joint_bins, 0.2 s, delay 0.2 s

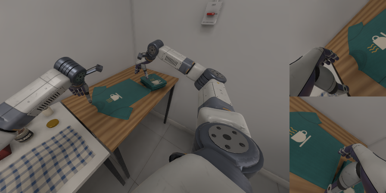R joints 79 69 -61 85 78 -72 11, 609 -460 192, 0 0 -100, 100 6 0, 96, tips 15 -12 123, 21 106 124, 4 106 125, -13 107 122, -28 104 102. L joints 85 1 -71 74 45 -94 66, 631 -85 179, 0 0 -100, -100 -2 0, 76, tips 15 -4 125, 21 -94 126, 4 -95 125, -12 -95 122, -28 -95 107. Torso joints 624. Base. Head -41 40. Camera 114 -56 525, 57 -50 -65, -66 -75 0

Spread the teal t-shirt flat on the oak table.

128 128 128 128 128 128 128 255 128 128 128 128 128 128 128 128 128 128 128 128 128 128 128 130 122 111 119 134 139 140 150 129 112 128 128 135 129 128 132 128 128 130 128 128 129 129 128 128 128 128 128 128
